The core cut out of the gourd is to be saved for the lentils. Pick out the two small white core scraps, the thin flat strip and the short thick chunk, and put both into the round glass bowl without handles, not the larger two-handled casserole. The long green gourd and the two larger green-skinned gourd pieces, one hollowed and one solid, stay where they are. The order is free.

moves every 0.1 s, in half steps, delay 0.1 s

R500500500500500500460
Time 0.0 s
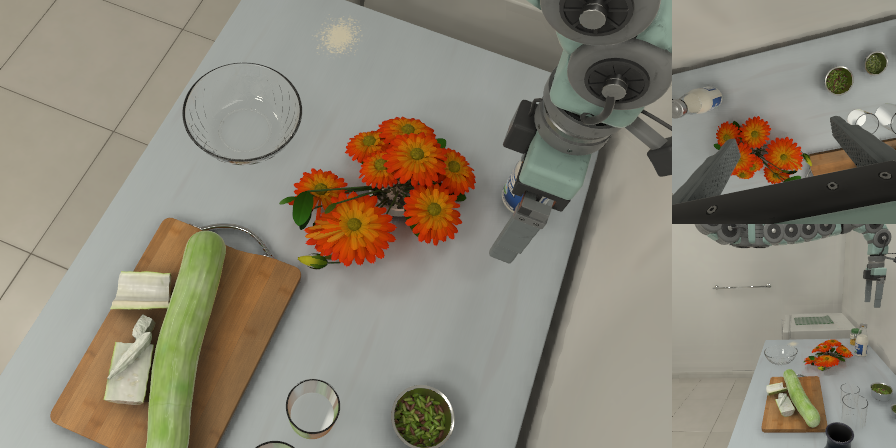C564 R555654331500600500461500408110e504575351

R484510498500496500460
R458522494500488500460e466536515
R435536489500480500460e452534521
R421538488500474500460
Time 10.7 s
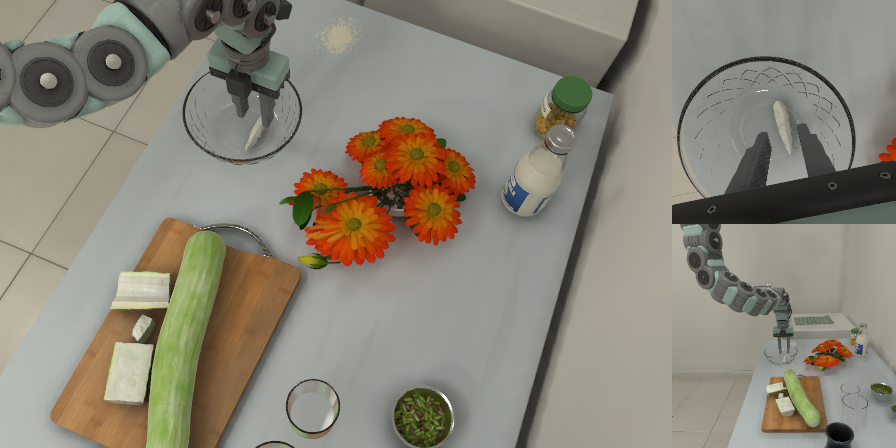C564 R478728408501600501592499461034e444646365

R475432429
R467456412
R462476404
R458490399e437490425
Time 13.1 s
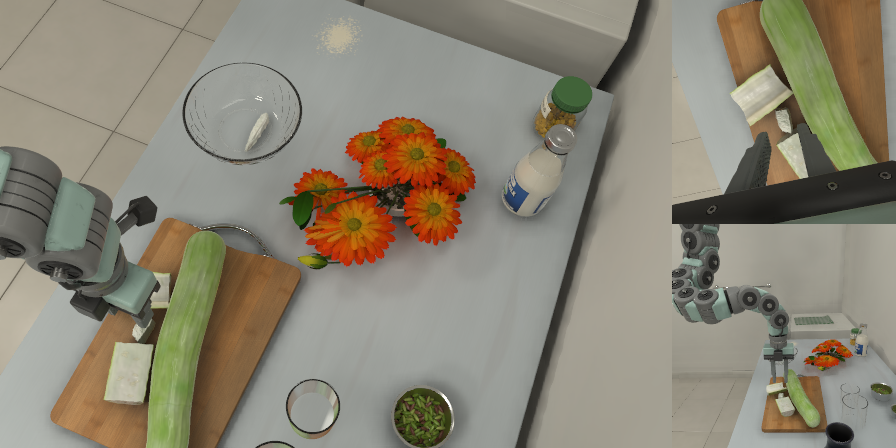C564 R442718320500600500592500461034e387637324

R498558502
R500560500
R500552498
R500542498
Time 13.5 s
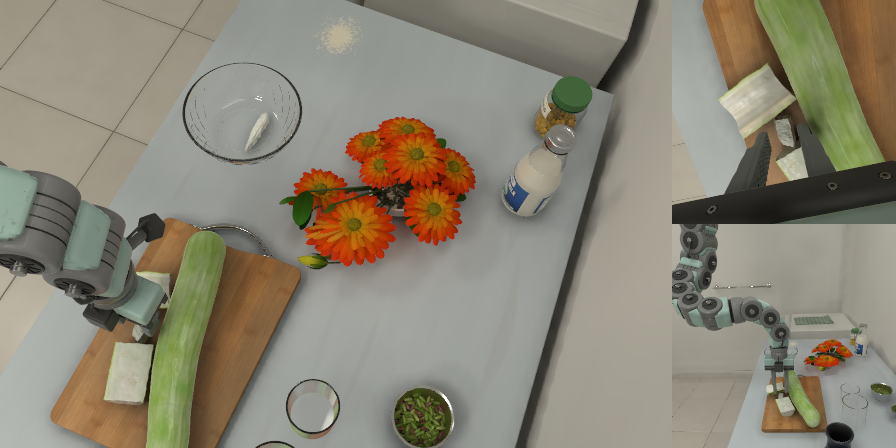C564 R441729321499600501592501462034e388644326

R500530500
R500522502
hold
hold
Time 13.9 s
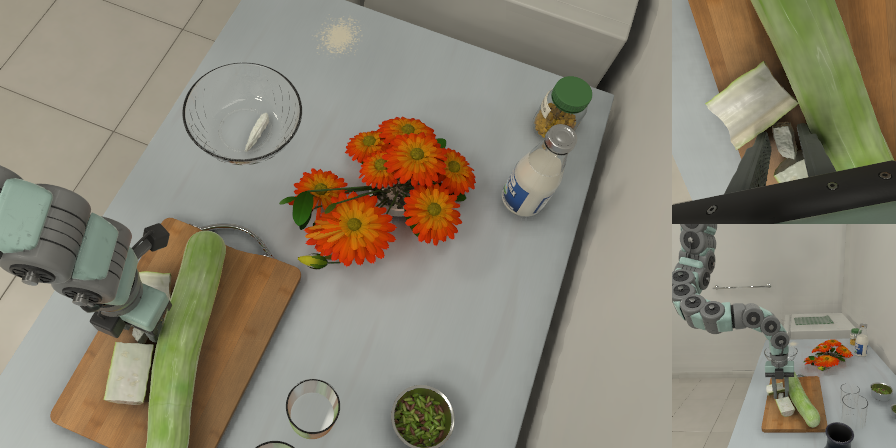C564 R441737321500600500592500462034e389647327

R500500498
R500502498500500500495
R500500500
hold
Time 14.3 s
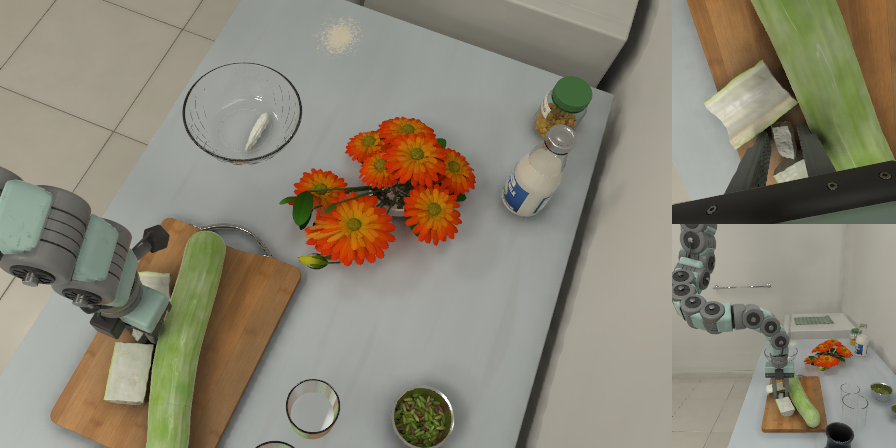C564 R441737320500600500592500462034e389647327

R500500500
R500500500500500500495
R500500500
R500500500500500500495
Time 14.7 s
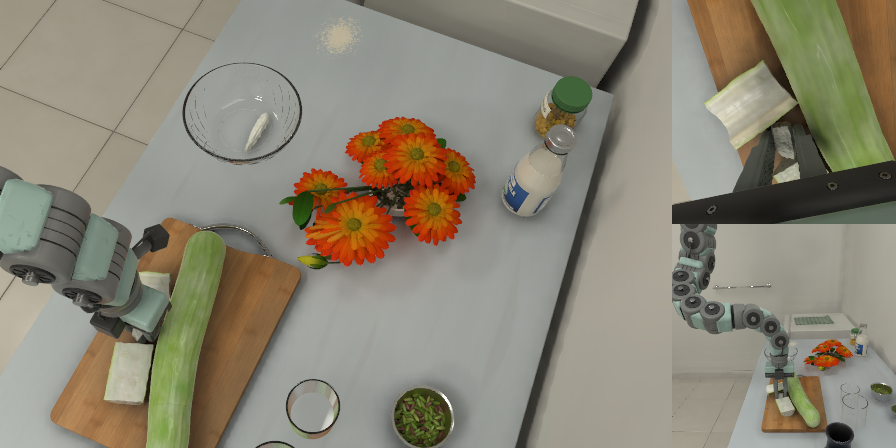C564 R441737320500600500592500462024e389647327

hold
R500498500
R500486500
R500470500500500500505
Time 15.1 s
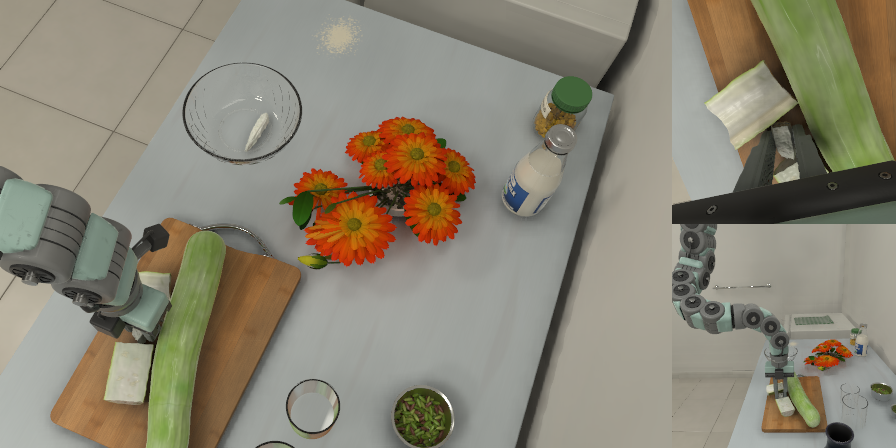C564 R441736320500600500592500462023e389647327

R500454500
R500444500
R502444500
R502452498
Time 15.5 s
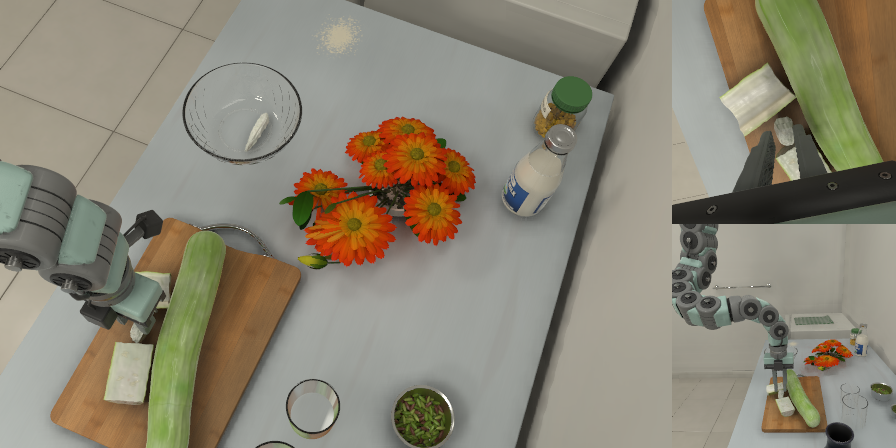C564 R441726320500600499592500461024e387643326

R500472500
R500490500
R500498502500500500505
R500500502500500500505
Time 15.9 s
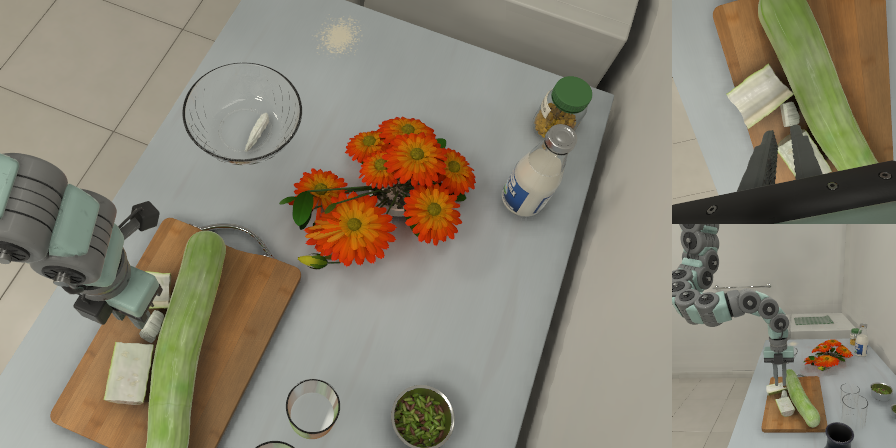C564 R441721320500600500592500462018e387640325

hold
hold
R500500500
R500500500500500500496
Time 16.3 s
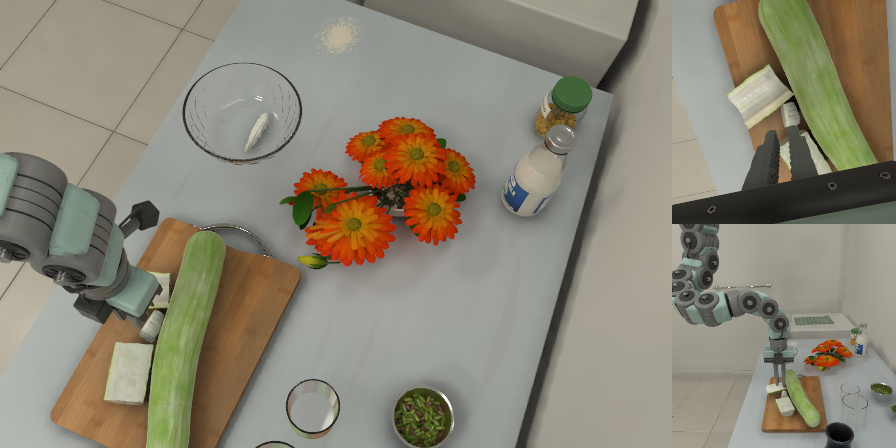C564 R441721320500600500592500462013e387640325

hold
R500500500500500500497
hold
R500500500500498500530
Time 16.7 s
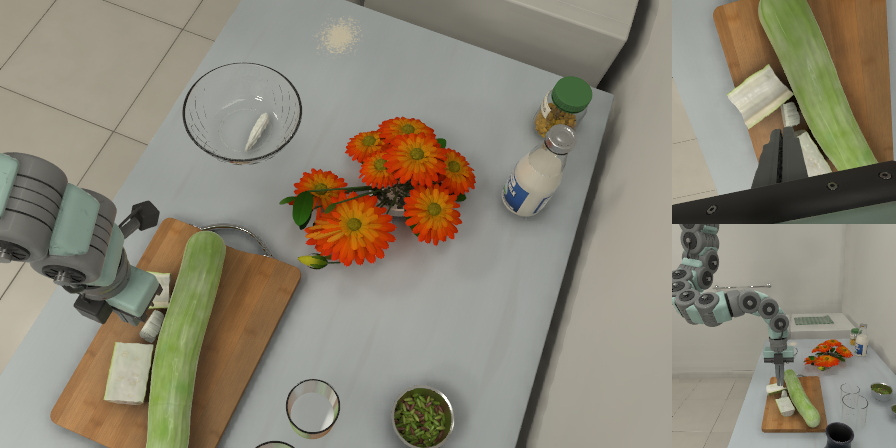C564 R441721320500600500592500462002e387640325

R504502500500494500500
R508504501500492500500
R510504501500490500500
R510504501500488500500
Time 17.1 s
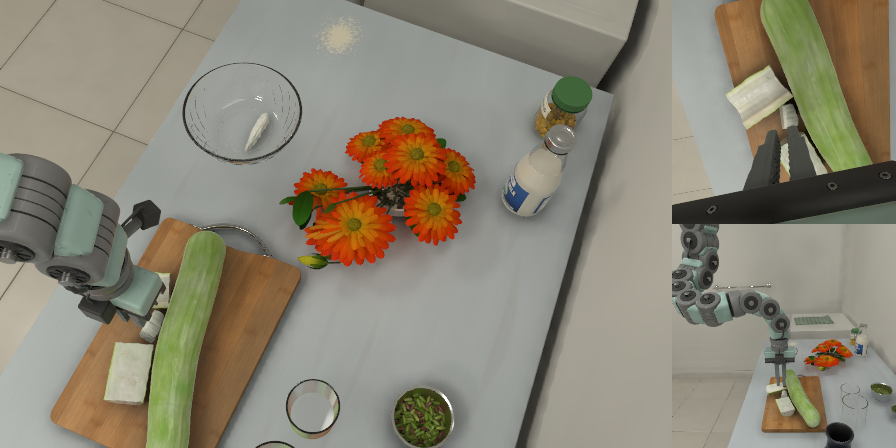C564 R442722320500600500594500466016e388640325

R510504499500490500500
R508504499500492500500
R504502500500494500500
hold
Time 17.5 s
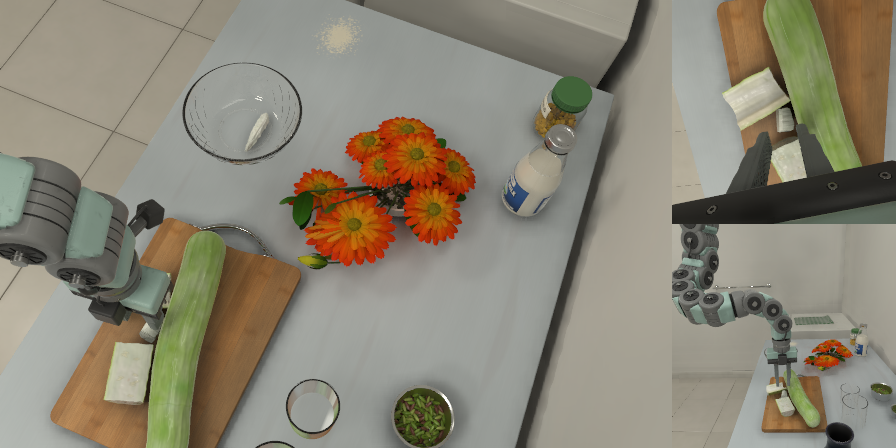C564 R444722320500600500596500472032e390640324

hold
hold
R494516495500492498500e493512505
R487534491500482498500e487522511
R486542495500482500500e491522509
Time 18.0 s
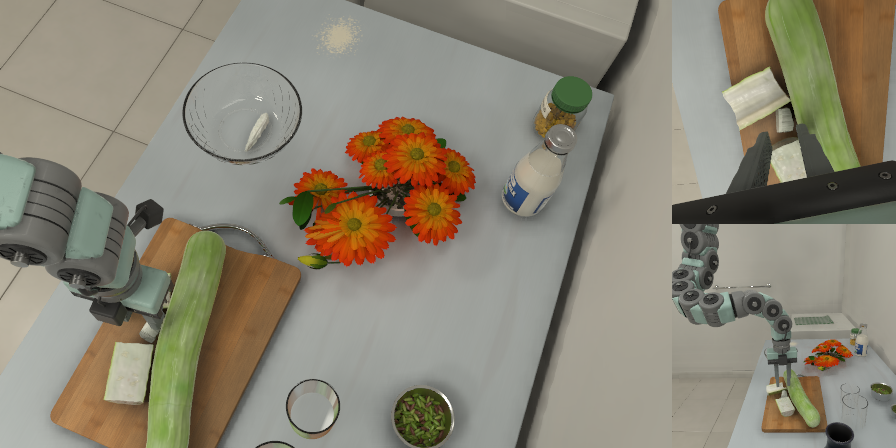C564 R444724320500600500597500475032e390641324

R492540495500488500500
R498534496
R500522498
R498510502
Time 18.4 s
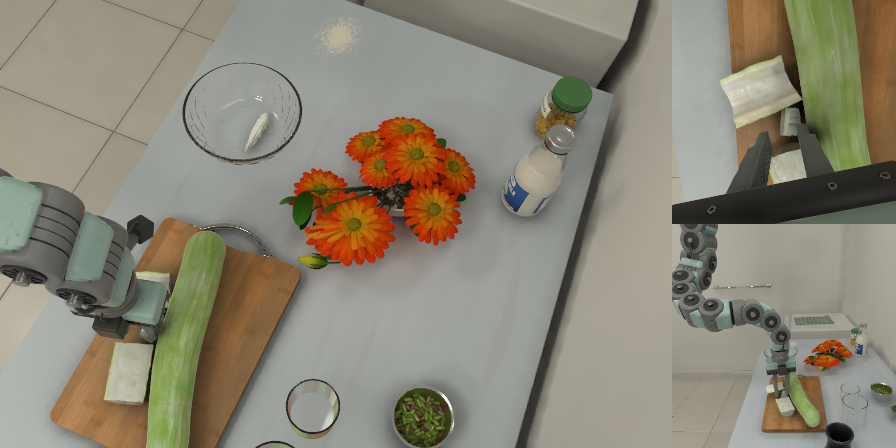C564 R442733319500600501599500485032e389645325

R492504499
R488502499
R488502499
R486502501
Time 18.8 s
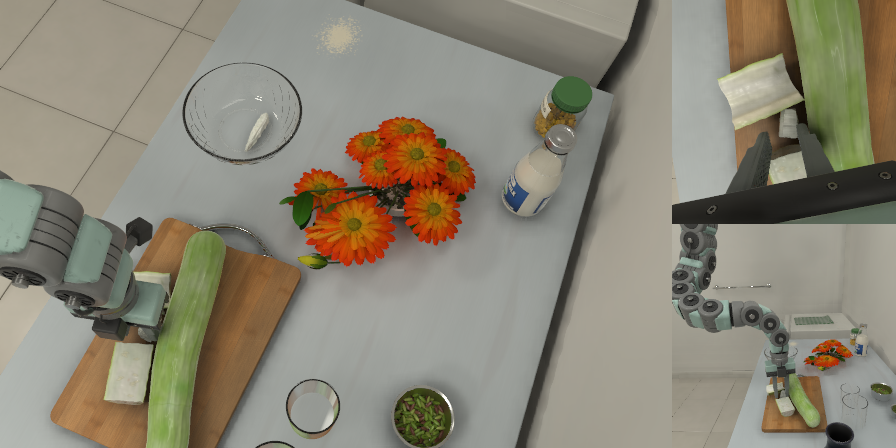C564 R441734319501600500599499485032e388645326

R488500501
R492494499
R498486498500502502500
R506482501500512500500
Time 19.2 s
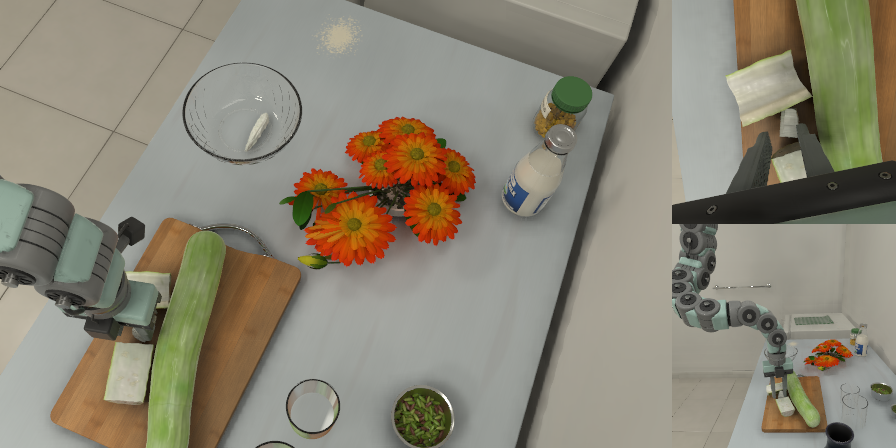C564 R439733319501600500599499484032e386645326

R510484505500522500500
R511488507500526500500
R514490505500526500500e512500501
R508496503500518500500
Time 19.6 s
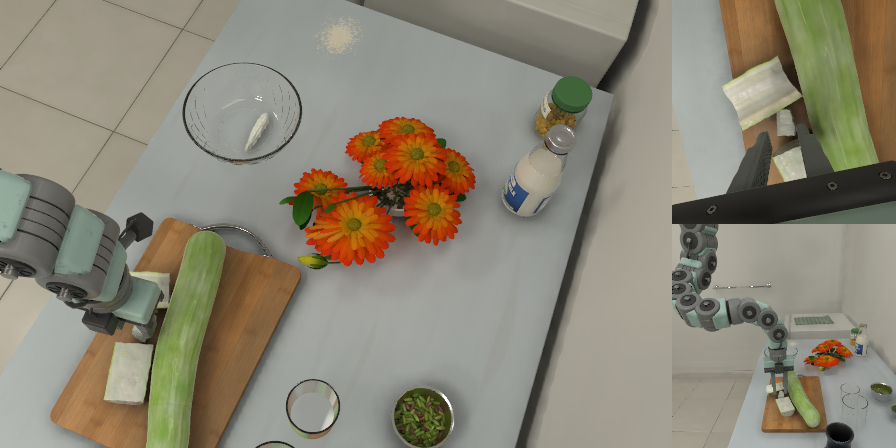C564 R440730320501600500597499474032e387645327

hold
hold
R500498500
R500502500
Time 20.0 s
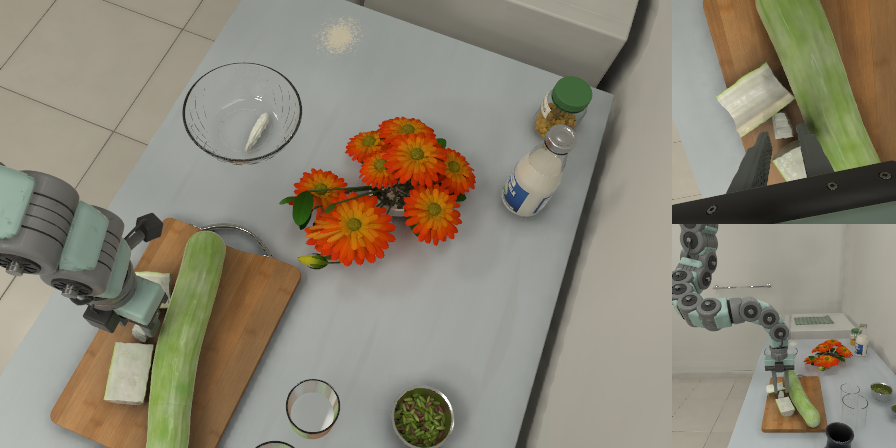C564 R442729320501600500593499464032e388645327

R500522500500502502500
R500540500500506502500
R500538502
R500528500
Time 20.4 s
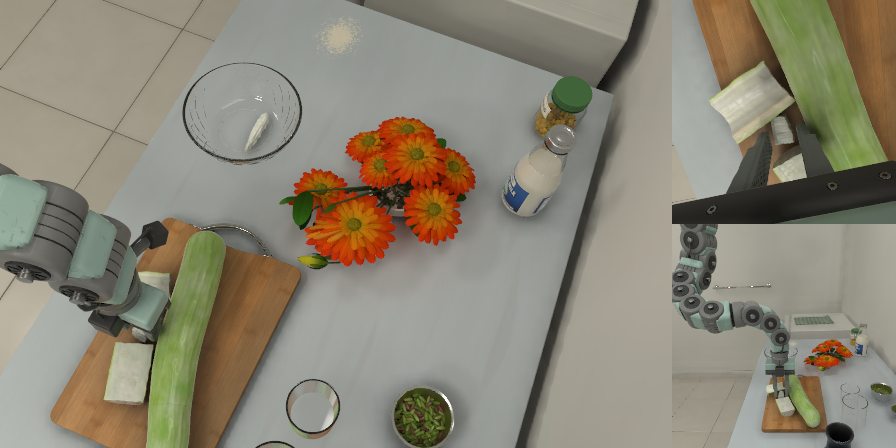C564 R442735320500600500592501462032e389647327

R500514500
R500504500
hold
R500502500500500500495
hold
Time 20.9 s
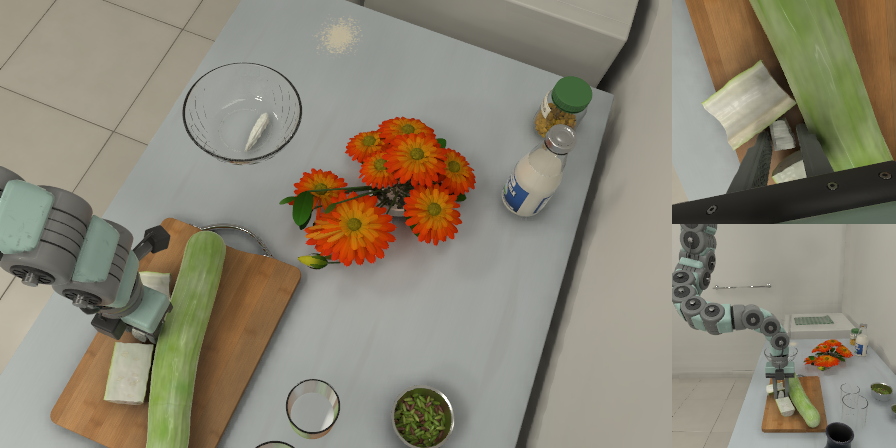C564 R442737320500600500592500462031e389649328

hold
R500500500500500502495
hold
R500500500500500500495
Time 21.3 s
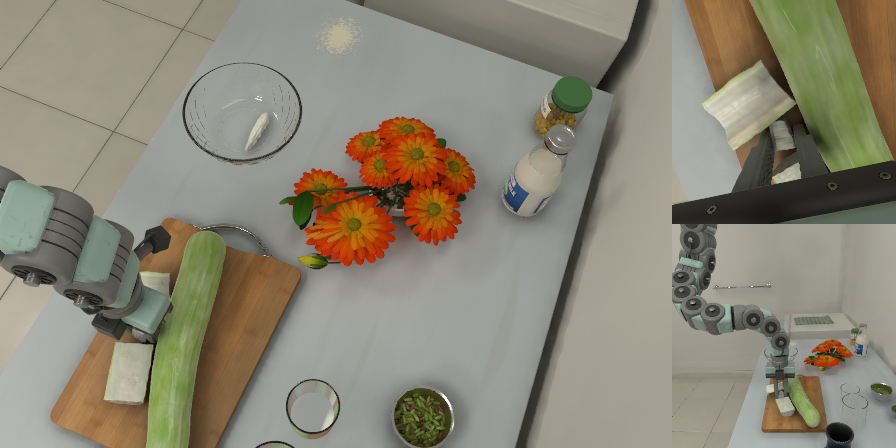C564 R442737320499600500592500462025e389649328

hold
hold
R500496500
R500484500
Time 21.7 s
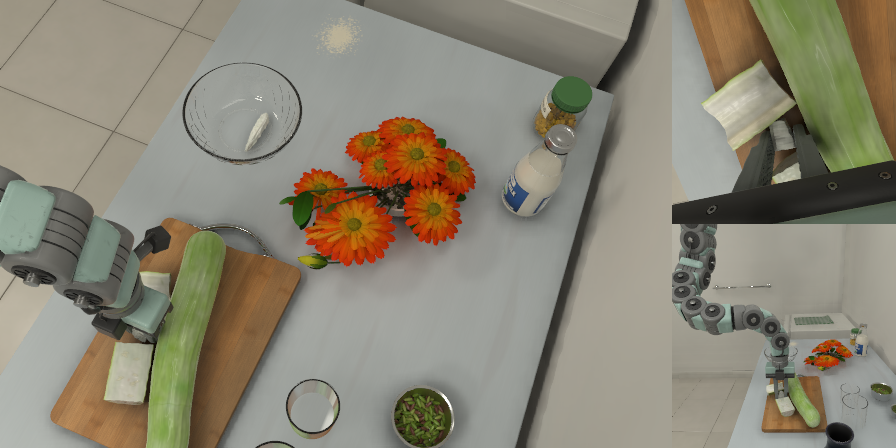C564 R442737320500600500592500462025e389649328

R500470500500500500505
R500454500
R502444500
R502442500
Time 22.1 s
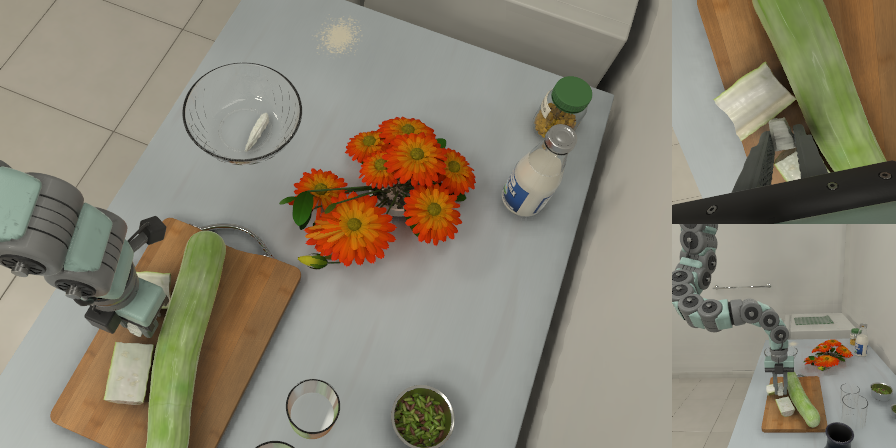C564 R442730320500600499592500462025e388646327

R500448500
R502470500
R500492500
hold
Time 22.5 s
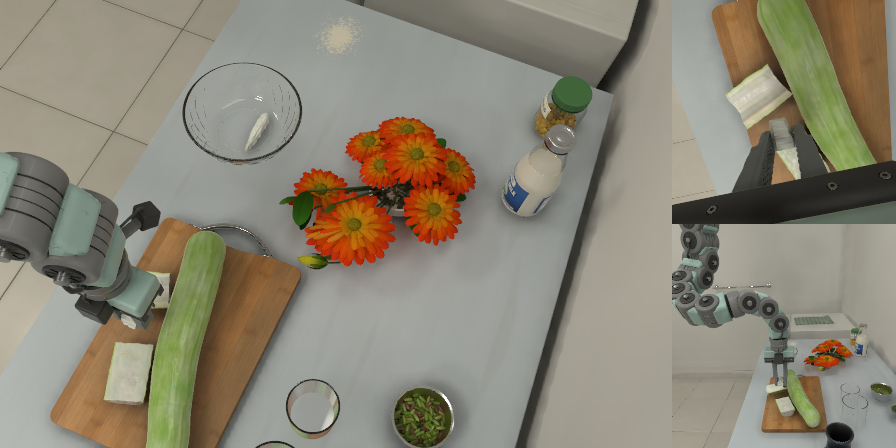C564 R442721320500600500592500462025e388641326

hold
R508478523e504490500
R515460550e512476499
R522466577e524476502
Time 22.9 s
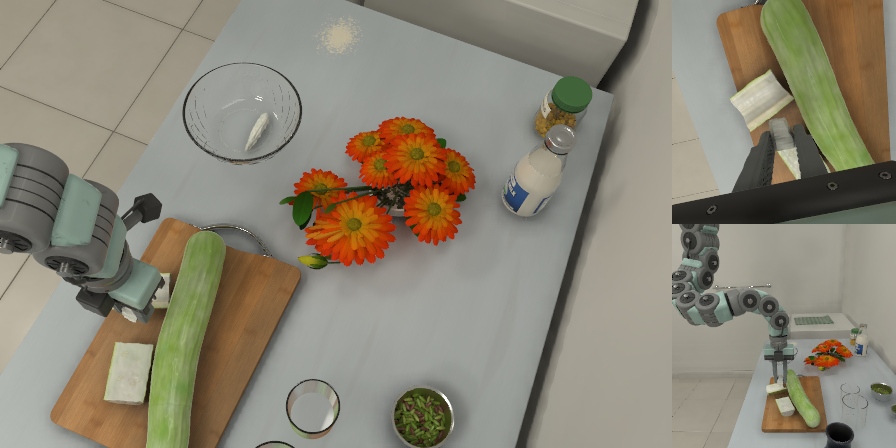C564 R442719322500600500592500462025e388641326

R526482595e535488510
R531492610e547498515
R529498610e552504519
R529500608e560506522
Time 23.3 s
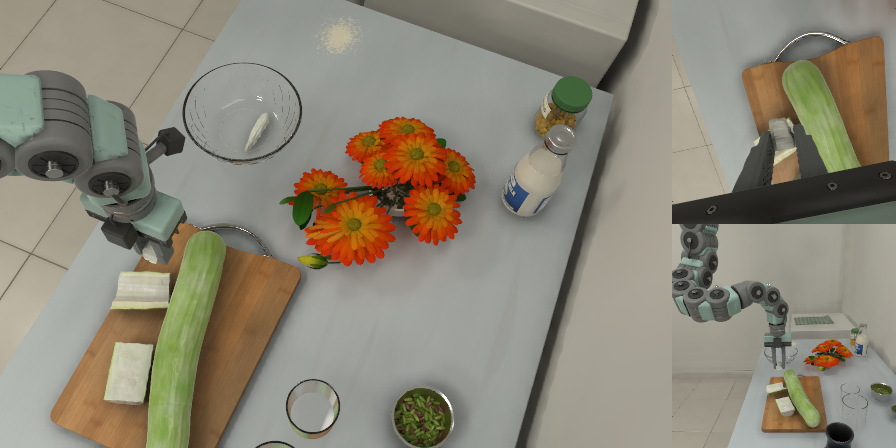C564 R449714344500600499592500462025e395637328

R531500608e568504523
R531498608e576500524
R531498608e582496528
R531500608e585496537
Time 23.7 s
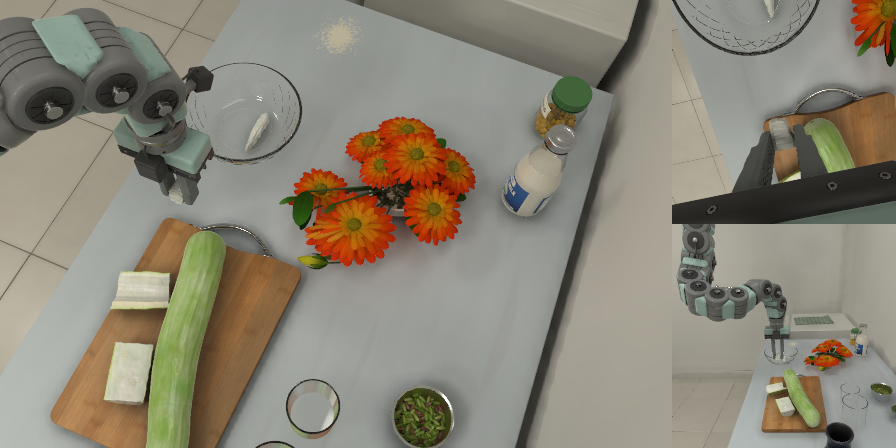C564 R455714367500600499592500462025e410638334

R531500606e586494545
R529500606e581500556
R529502608e578498564
R529514606e569508573
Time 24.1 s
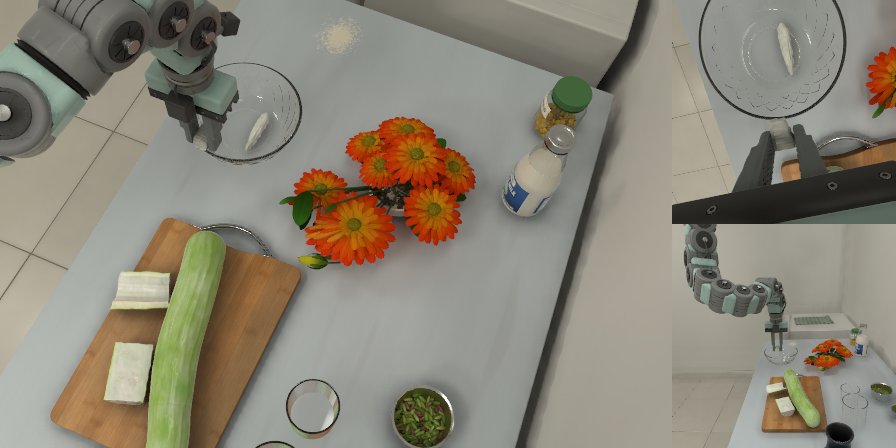C564 R461715390499600500592501462025e428638344

R530530598e550522580
R522556585502500498500e529536575
R516576564e514540562
R510580535
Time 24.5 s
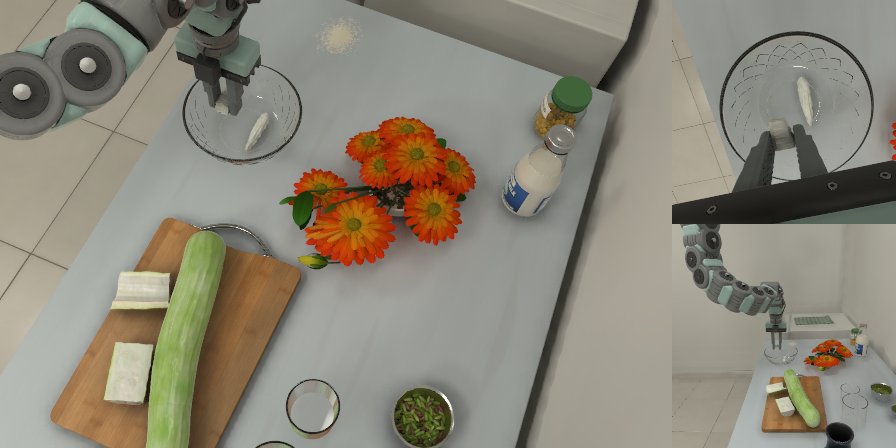C564 R467724409498600500592502461025e440642361

R505572513
R502558500
R500540498500500498514
R500520498500500498509
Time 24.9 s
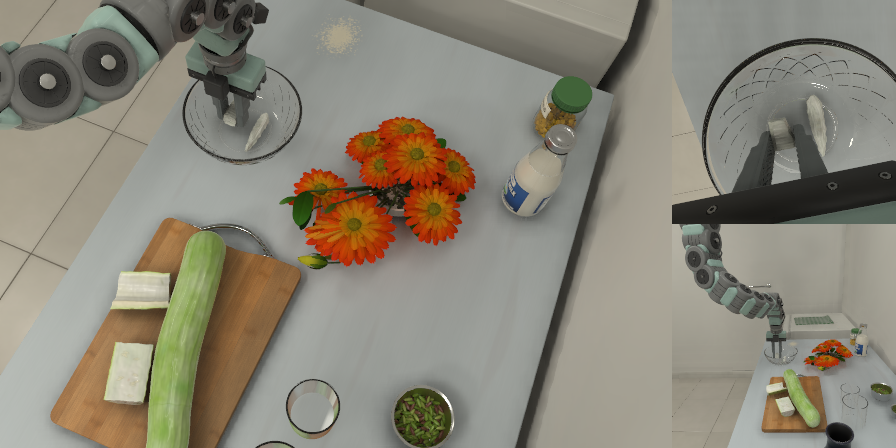C564 R468738413499600500592501461025e440650368

R500508496
hold
hold
hold
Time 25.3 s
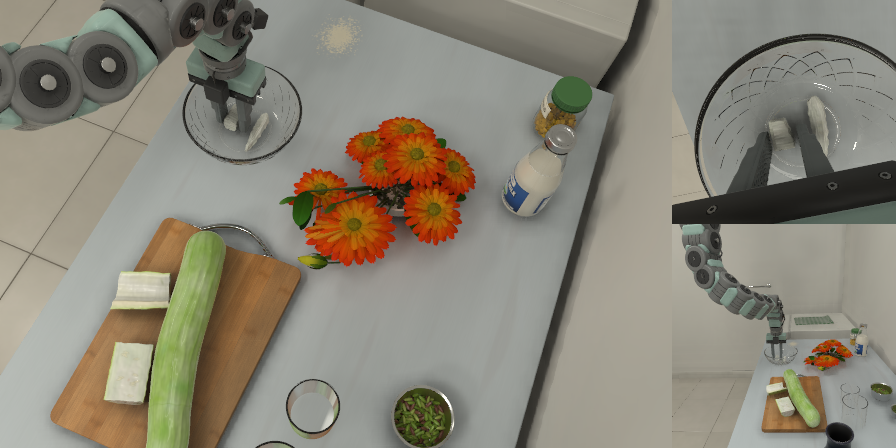C564 R468740413500600500592500461034e439651368

hold
hold
hold
R500470500
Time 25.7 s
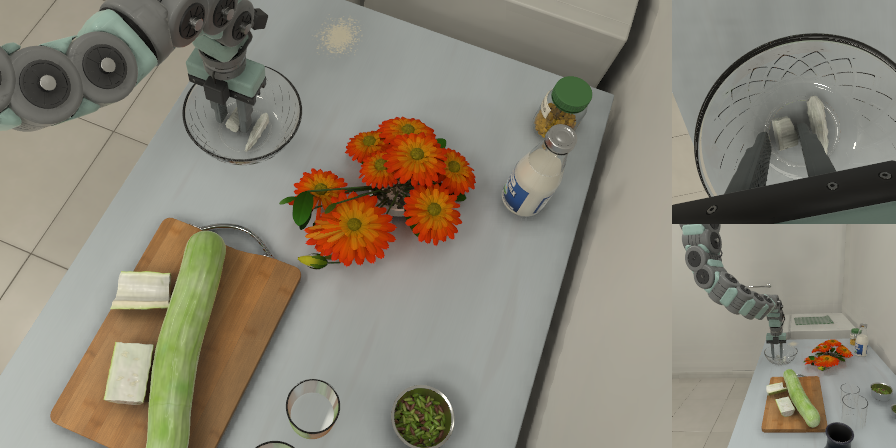C564 R468740413500600500592500461034e439651368

R500438500
R502416500
R502404502e524446484
R502408500e532438483
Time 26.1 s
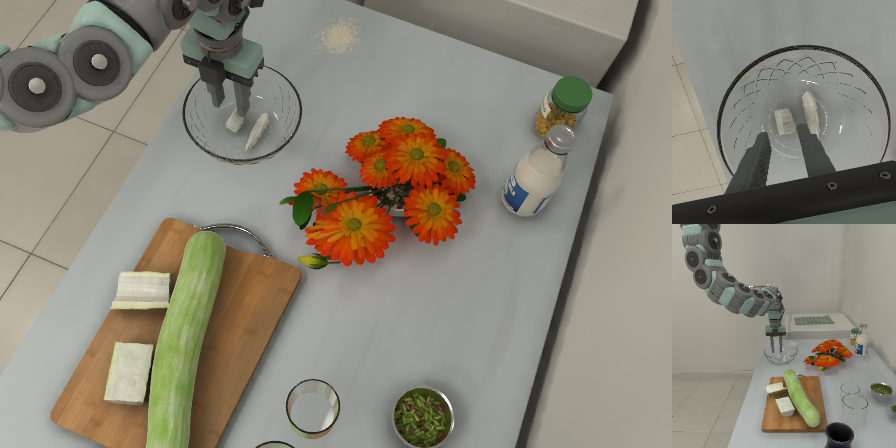C564 R468726413501600500592500461034e440647366

R500424498e527452491
R498456502
hold
R500498500
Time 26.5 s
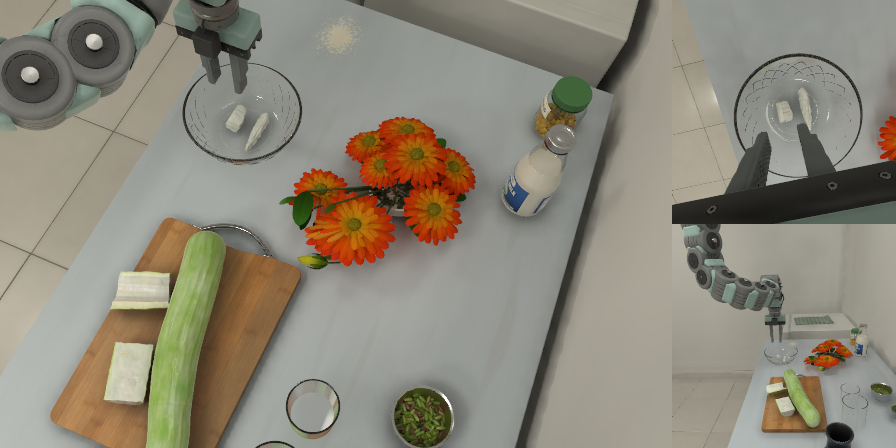C564 R468713412501600500592499461034e444637363

hold
hold
hold
hold
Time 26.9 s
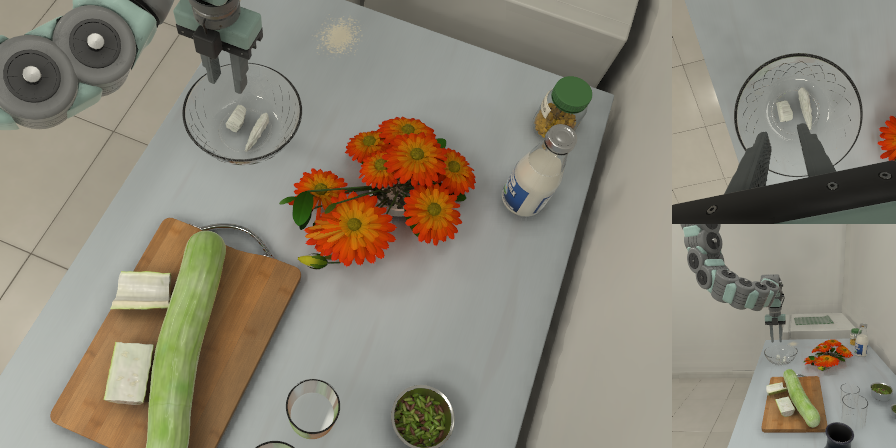C564 R468713412500600500592500461034e445637363

hold
hold
hold
hold
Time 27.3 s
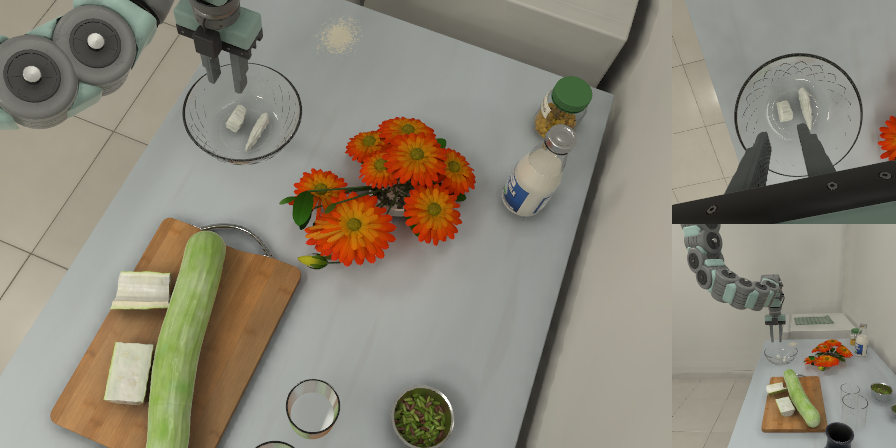C564 R468713412500600500592500461034e445637363

hold
hold
hold
hold
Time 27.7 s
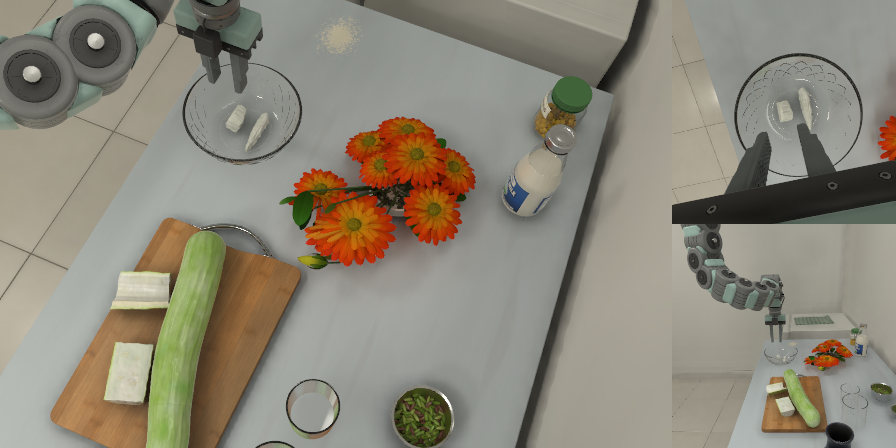C564 R468713412500600500592500461034e445637363

done
